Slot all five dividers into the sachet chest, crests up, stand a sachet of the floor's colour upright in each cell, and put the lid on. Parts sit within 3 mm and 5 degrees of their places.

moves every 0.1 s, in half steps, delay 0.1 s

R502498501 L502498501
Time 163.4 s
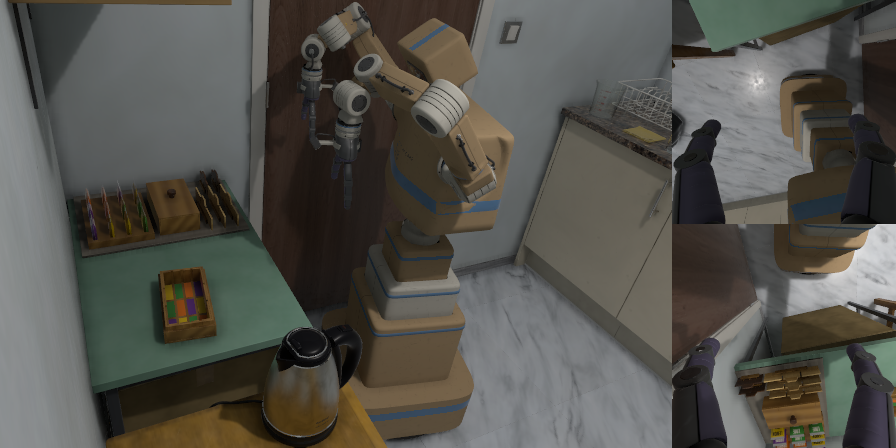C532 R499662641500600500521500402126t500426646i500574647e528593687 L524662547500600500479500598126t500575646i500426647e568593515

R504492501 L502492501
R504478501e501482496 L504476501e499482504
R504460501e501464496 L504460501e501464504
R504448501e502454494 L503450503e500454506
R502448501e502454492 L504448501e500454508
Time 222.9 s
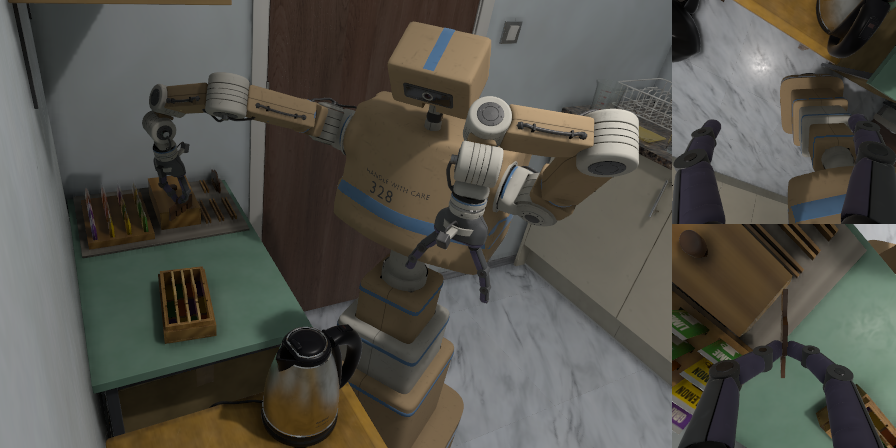C532 R414699571511598517587498452000t500493645i500508647e456607544 L570649445500600500417500556126t500575646i500426647e624579454

R518498392497538499500
R520496391497540499500
R524496393497538499500
R527498396498536501500
R530498392498538501500
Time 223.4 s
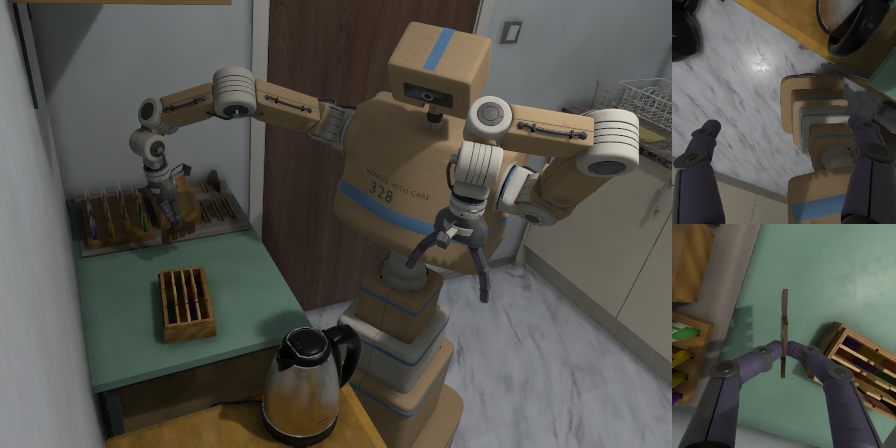C532 R419699542517598511566497425000t500493645i500508647e460604540 L570649445500600500417500556126t500575646i500426647e624579454

R532498396497538499500e506510485
R534498397497538499500e506522478
R537500397497538499500e507526476
R538504406497536499500e506526478
R528520439497524499500
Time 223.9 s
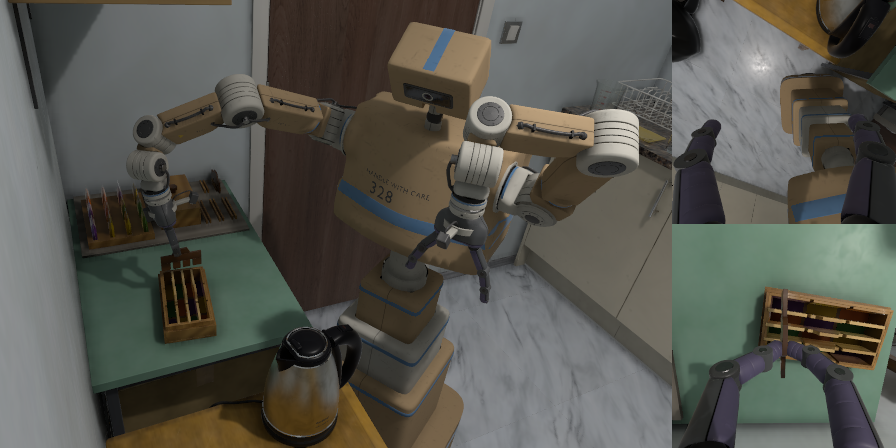C532 R428700514519598504536497407000t500493645i500508647e463608534 L570649445500600500417500556126t500575646i500426647e624579454

R516534471497512499500
R506526490
R502506499498502501500
hold
R504496503
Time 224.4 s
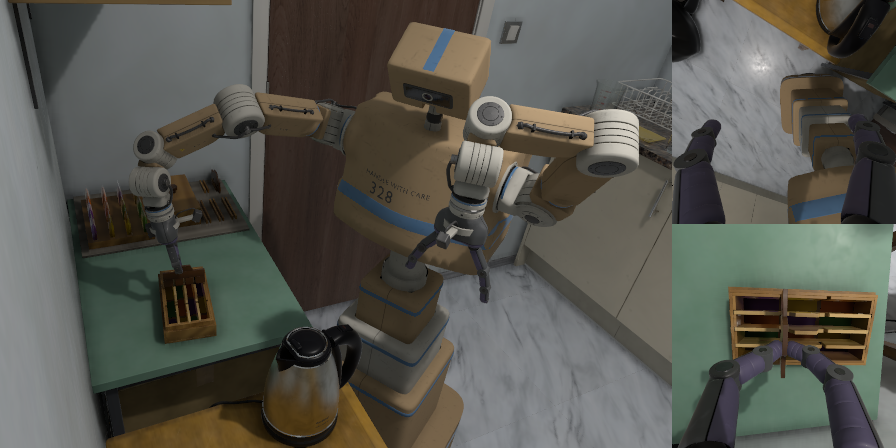C532 R430705509520598502531496405000t500493645i500508647e463611532 L570649445500600500417500556126t500575646i500426647e624579454

R504498503501498502500
R505500502504494511500
R510500501506492519500
R510498497502504517500
R505498497500516509500
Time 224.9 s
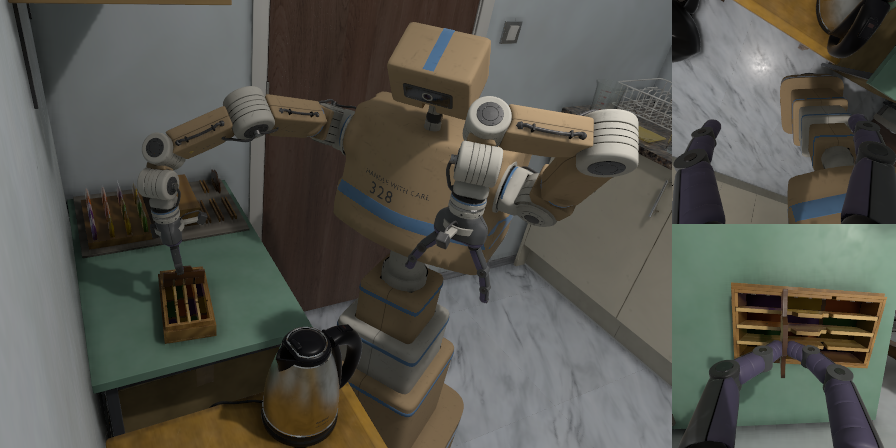C532 R431706509510599505532501405000t500493645i500508647e471609526 L570649445500600500417500556126t500575646i500426647e624579454

R501500502501504502500
R500500504502488499500
R502500504500498500500
R504498500498514501500
R502498504496514497500
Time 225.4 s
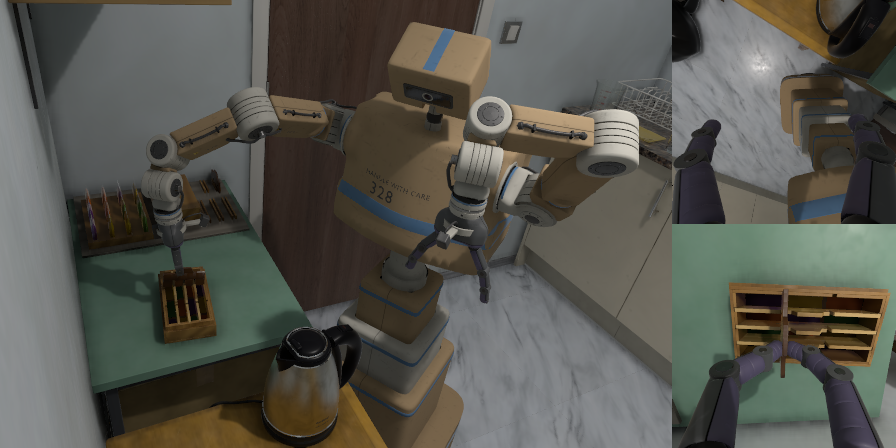C532 R430706509509599504528502404000t500493645i500508647e472609526 L570649445500600500417500556126t500575646i500426647e624579454

R500500509493508492500
R500500512491504491500
R500500512492500493500
R501500506497490495500
R504498495500482496500
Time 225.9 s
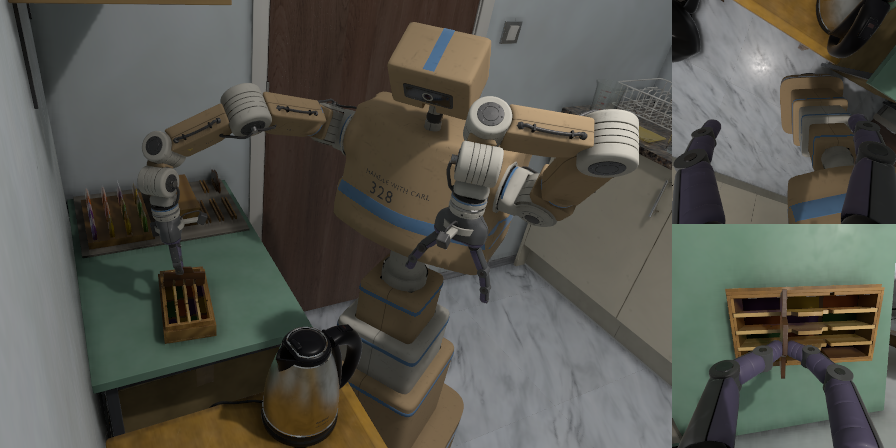C532 R430707511515599499527495404000t500493645i500508647e467610530 L570649445500600500417500556126t500575646i500426647e624579454

R504498491503478496500e489530497
R504500498502492499500
R502500508500512500500
R501498513499522498500
R501496506499510498500
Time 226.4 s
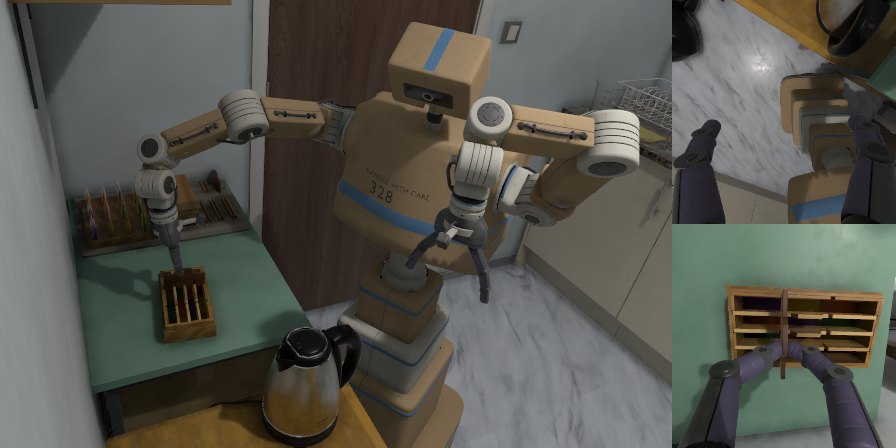C532 R430707510517599499527495404000t500493645i500508647e465612530 L570649445500600500417500556126t500575646i500426647e624579454

R504498498500490500500
R507498492501478502500
R506498494501488502500
R503498505500508500500
R500498512499522498500
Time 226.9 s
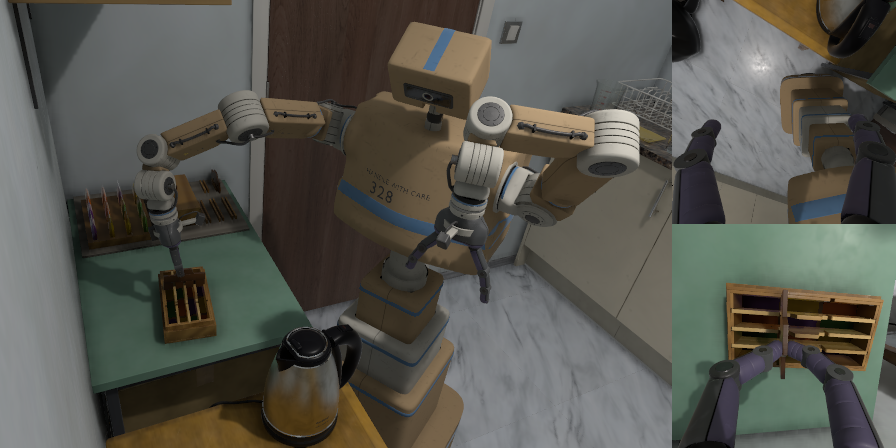C532 R430707510517599501532495405000t500493645i500508647e466613529 L570649445500600500417500556126t500575646i500426647e624579454

R500498509
R503498501500494500500
R505498493501478502500
hold
R504498503500504500500
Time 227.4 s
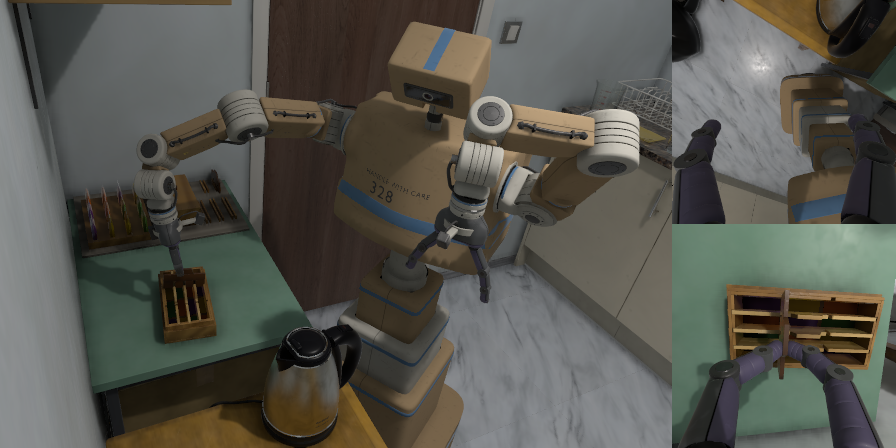C532 R430708509517599501535495406000t500493645i500508647e466613529 L570649445500600500417500556126t500575646i500426647e624579454

R501498511499518498500
R500498509500516500500t500521489i500465477
R503498501500498500500
R506498494500482500500
R505498493500482500500
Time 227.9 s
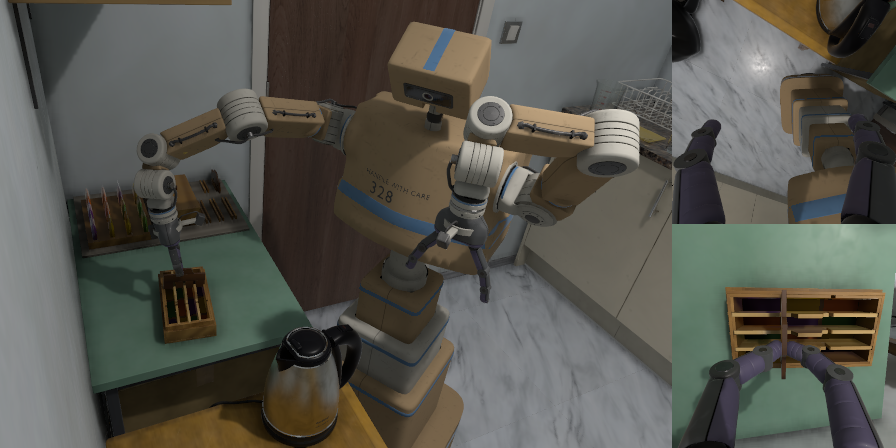C532 R430708510517598501532495405000t500492646i500507647e465613529 L570649445500600500417500556126t500575646i500426647e624579454

R499500498501496497500
R496500505502510495500
hold
hold
hold
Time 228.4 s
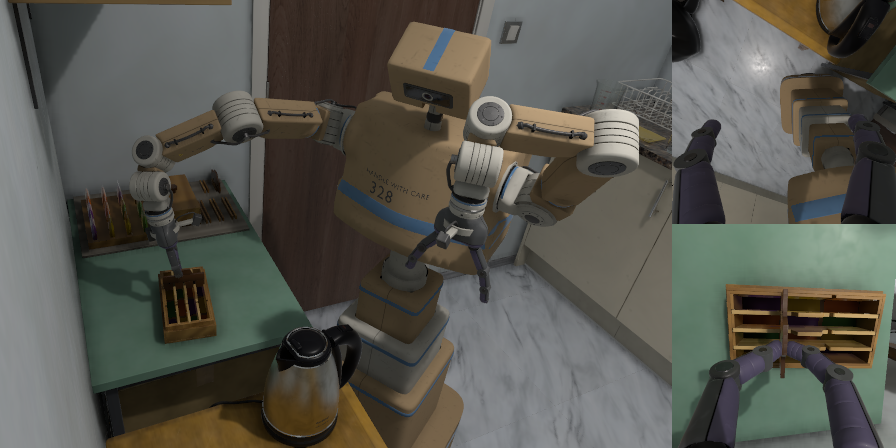C532 R429708510520598501531495405000t500492646i500507647e463615531 L570649445500600500417500556126t500575646i500426647e624579454

hold
hold
R504498503
R505498504
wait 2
R503508501
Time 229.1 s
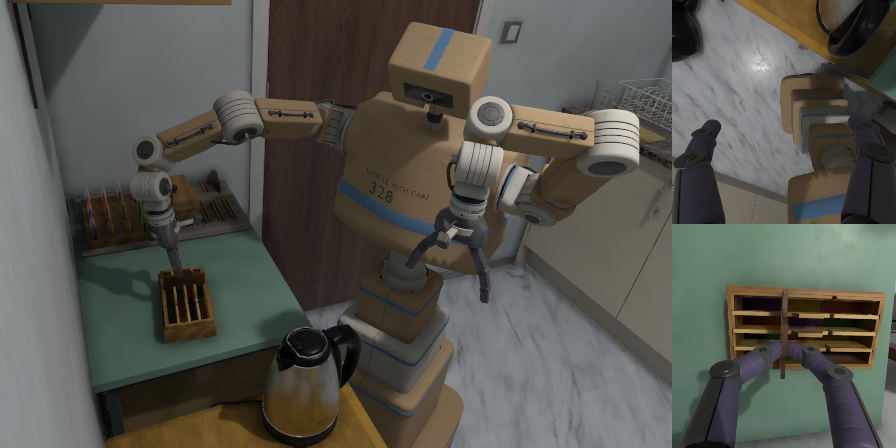C532 R429708510520598501531495405000t500492646i500507647e463615531 L570649445500600500417500556126t500575646i500426647e624579454

R501520502502502499500
R501526502
R501526502502500499500
R503526501
R501522502501500497500
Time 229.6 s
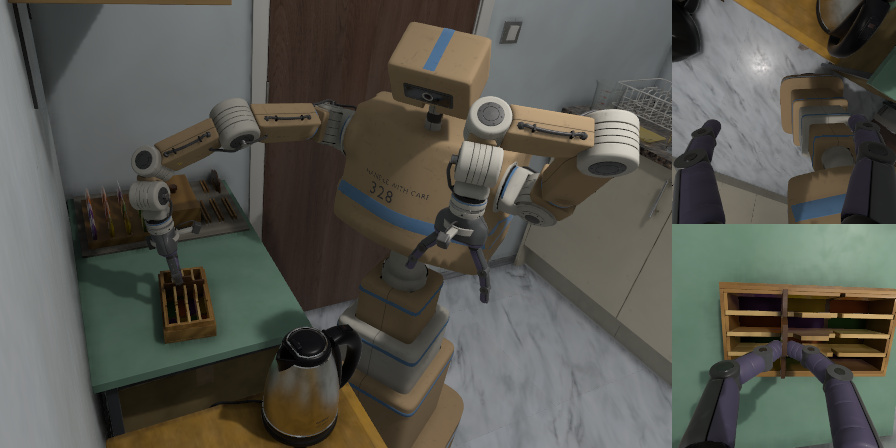C532 R429715510521598503530496405000t500492646i500507647e461620532 L570649445500600500417500556126t500575646i500426647e624579454

R501512502
hold
R504498503
hold
Rt500516492i500473484
R504500503t500506498i500490496
Rt500499500i500501500
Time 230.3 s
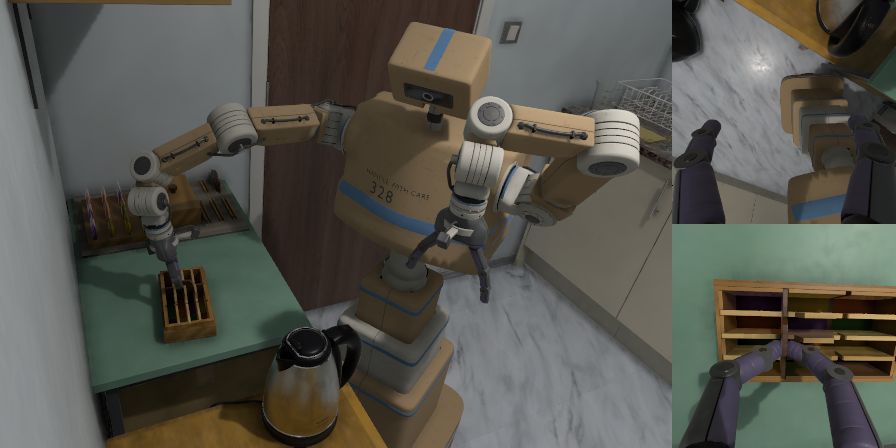C532 R429717510522598503530496405000t500492646i500508647e459622533 L570649445500600500417500556126t500575646i500426647e624579454

Rt500497500i500503500
R504498503t500495500i500504500
R503490501t500491500i500508500
R504480500t500493500i500507499
R505466502t500496500i500504500
R501458506499498503500
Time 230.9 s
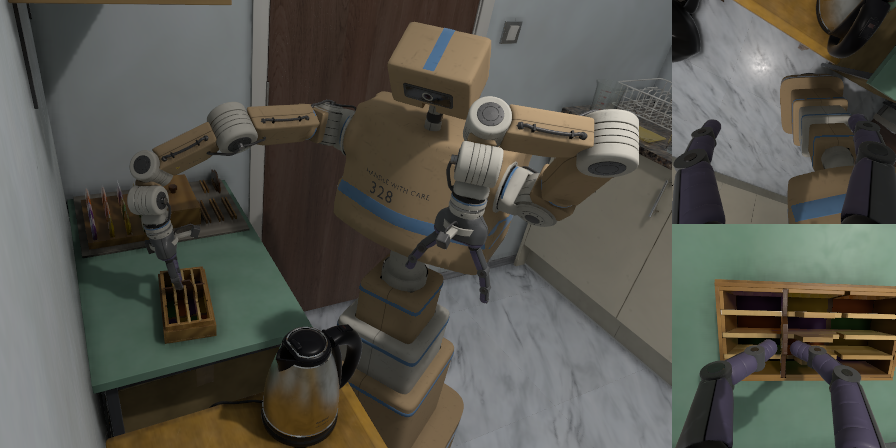C532 R429715510522598503530496405017t500483646i500516647e460620533 L570649445500600500417500556126t500575646i500426647e624579454

R488466532499490503500
R474480560500480500500
R463490582502472499500
R458492594503470501500
R461490599501468502500
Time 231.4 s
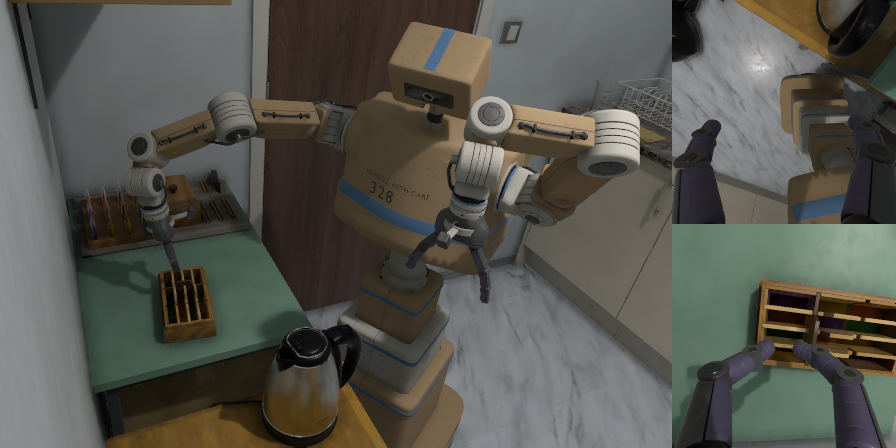C532 R422709523520598506545496411018t500482646i500517647e457617537 L570649445500600500417500556126t500575646i500426647e624579454

R466490601501468502500
R470490603501468502500
R474492601503468501500
R478490606503466501500
R482490604501466502500
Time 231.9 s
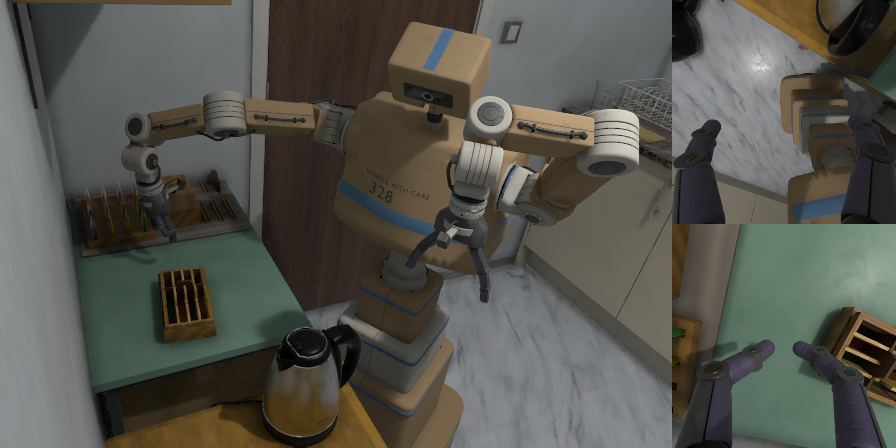C532 R413708550517598512569497428018t500482646i500517647e452619543 L570649445500600500417500556126t500575646i500426647e624579454

R485490606501466502500e487496523
R491492603501468502500e487496526
R495490608501466502500
R498490608501466502500
R500490605501466502500e486510524
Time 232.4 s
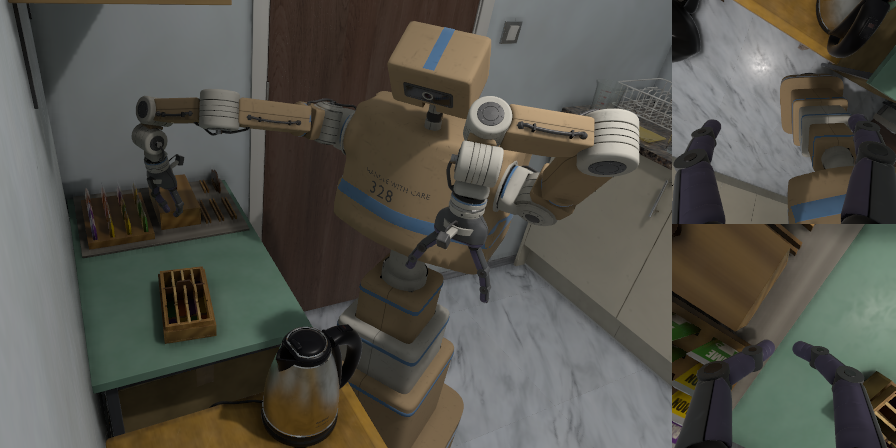C532 R409706579512598516588497452018t500482646i500517647e449619550 L570649445500600500417500556126t500575646i500426647e624579454

R507490608501464502500e487500530
R512490605503464501500
R515490606501464502500
R518494604501464502500
R524498606501464502500e484512545
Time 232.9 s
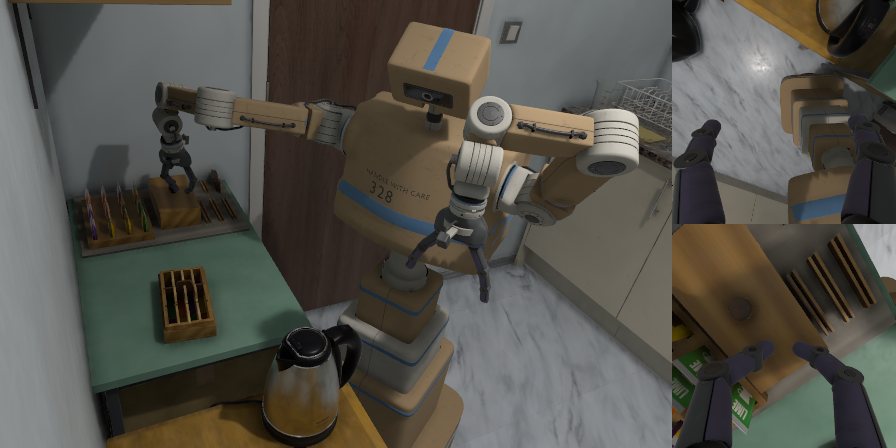C532 R411704607505598518599498483018t500482646i500517647e444621560 L570649445500600500417500556126t500575646i500426647e624579454

R530504604501462502500e486506553
R534508603501462502500
R539512600501462502500
R541512596499462503500
R545512594499462503500e496504575
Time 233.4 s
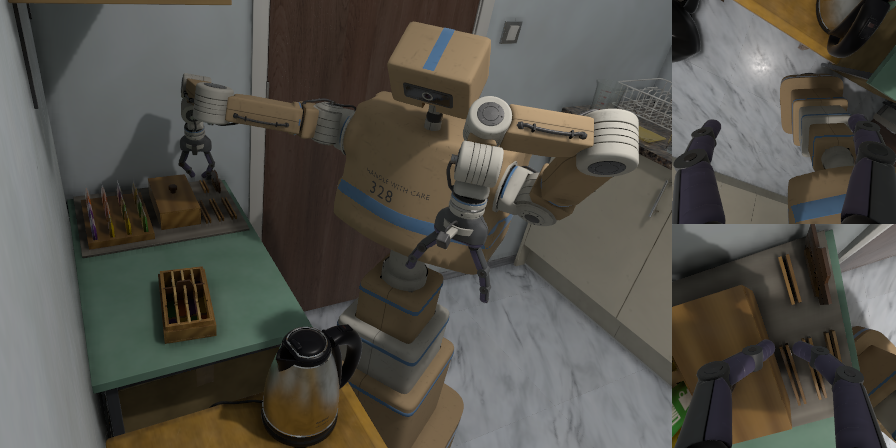C532 R419707634497598519598499517018t500482646i500517647e441625577 L570649445500600500417500556126t500575646i500426647e624579454

R546510584501464502500e501500572
R540508565501472502500
R530506545501480502500
R516502525500488500500
hold
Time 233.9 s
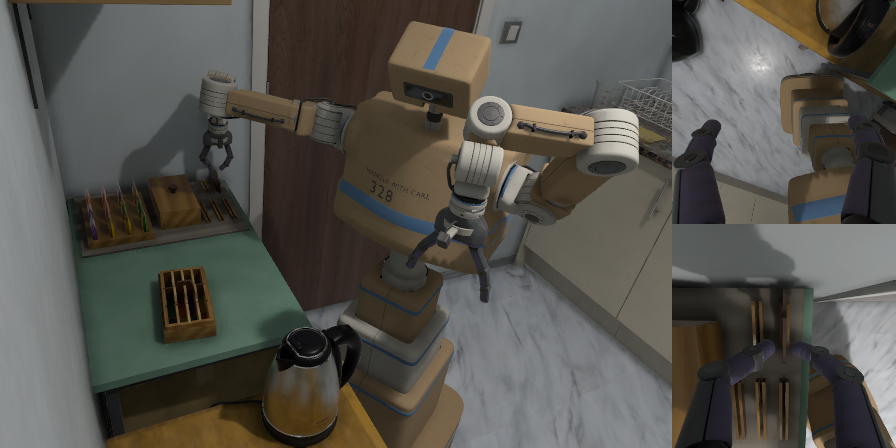C532 R428711652492598517591501542018t500482646i500517647e441627591 L570649445500600500417500556126t500575646i500426647e624579454

hold
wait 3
R502496499
hold
hold
hold
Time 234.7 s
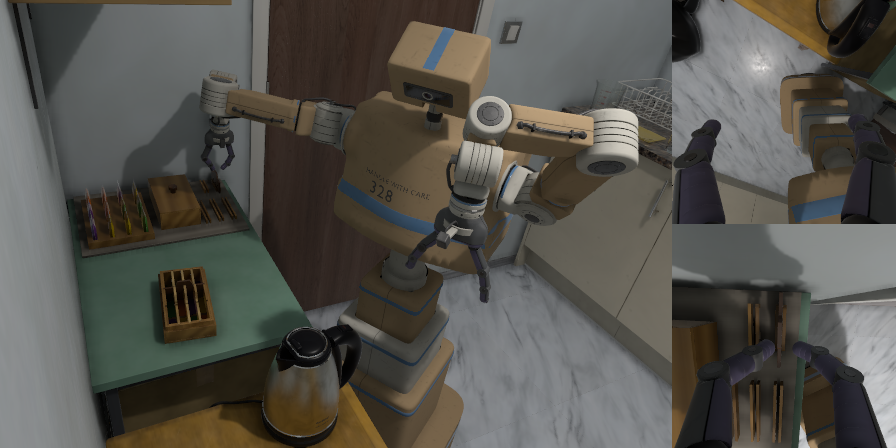C532 R428710652492598517590500543018t500482646i500517647e441626591 L570649445500600500417500556126t500575646i500426647e624579454

R502510499t500505500i500494500
R502524499501500502500
R500528500t500505500i500494500
R502524499t500505500i500494500
R502514499t500505500i500494500
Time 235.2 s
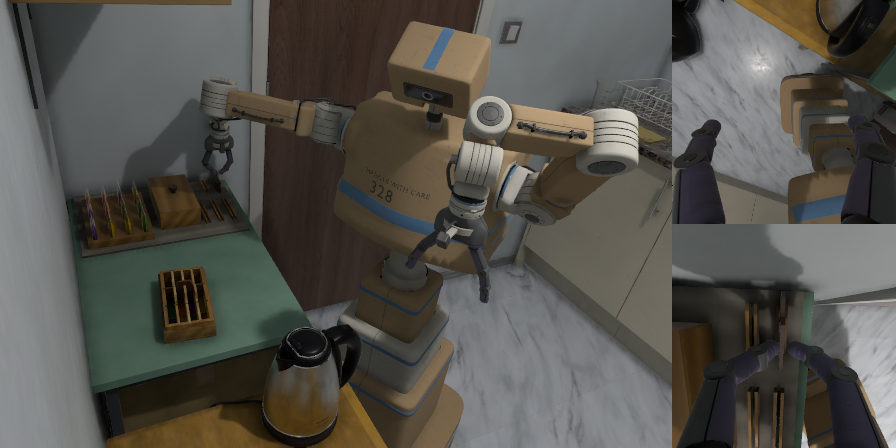C532 R427716652491598517590501543005t500488646i500510647e441629591 L570649445500600500417500556126t500575646i500426647e624579454

Rt500505500i500494499
Rt500504498i500493496
Rt500512493i500480489
Rt500520488i500470481
Rt500522487i500468479
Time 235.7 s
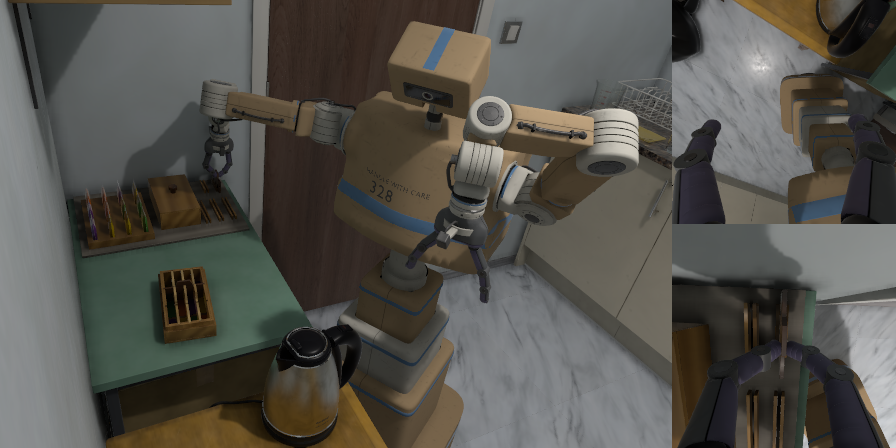C532 R427717652491598517590501543000t500491645i500507646e441629591 L570649445500600500417500556126t500575646i500426647e624579454

Rt500521488
R503494501
R503488501
R503478501
R502456499500502500500
